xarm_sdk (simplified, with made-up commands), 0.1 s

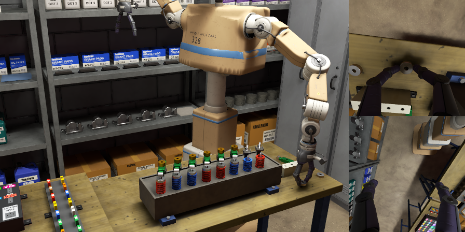R 312 -354 1334, 0 0 -100, 0 100 0, 126, tips 0 -74 146, 0 74 147. L 198 613 828, 0 0 -100, 98 -18 0, 28, tips 0 21 146, 0 -23 146. Base. Camera 1452 1135 1582, -66 -66 -35, -71 71 0
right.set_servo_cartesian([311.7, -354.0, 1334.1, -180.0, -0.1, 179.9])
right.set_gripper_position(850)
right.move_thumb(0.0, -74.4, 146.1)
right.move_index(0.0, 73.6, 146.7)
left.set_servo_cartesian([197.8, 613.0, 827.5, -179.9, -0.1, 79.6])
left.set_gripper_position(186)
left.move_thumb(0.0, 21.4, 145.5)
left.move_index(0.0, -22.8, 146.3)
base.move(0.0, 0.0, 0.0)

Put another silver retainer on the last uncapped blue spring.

right.set_servo_cartesian([311.7, -353.9, 1334.0, -180.0, -0.1, 179.9])
left.set_servo_cartesian([199.5, 611.9, 839.6, -179.9, -0.1, 79.6])
left.set_gripper_position(84)
left.move_thumb(0.0, 17.9, 144.5)
left.move_index(0.0, -18.8, 145.1)
base.move(-0.1, 0.1, 0.0)
